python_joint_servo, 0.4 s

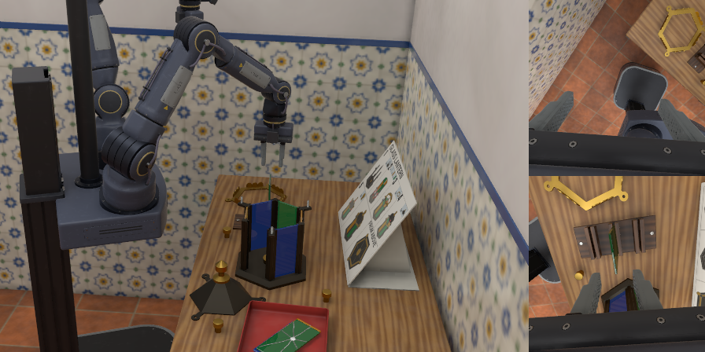R joints -38 45 -28 89 0 56 -49, 494 -73 222, -1 0 -100, 91 -41 0, 41. L joints -7 -5 -10 87 -21 96 7, 342 350 471, 0 0 -100, 22 -98 0, 110. Torso joints 577. Camera -126 -1804 1040, 30 86 -43, 95 -31 4
right.servo_j([-0.660, 0.779, -0.481, 1.559, -0.006, 0.972, -0.855])
right.gripper.move(0.041)
left.servo_j([-0.130, -0.087, -0.180, 1.526, -0.366, 1.677, 0.125])
left.gripper.move(0.110)
torso.move(0.577)

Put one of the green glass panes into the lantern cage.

right.servo_j([-0.661, 0.837, -0.474, 1.546, 0.019, 0.928, -0.898])
left.servo_j([-0.130, -0.088, -0.180, 1.527, -0.366, 1.677, 0.125])
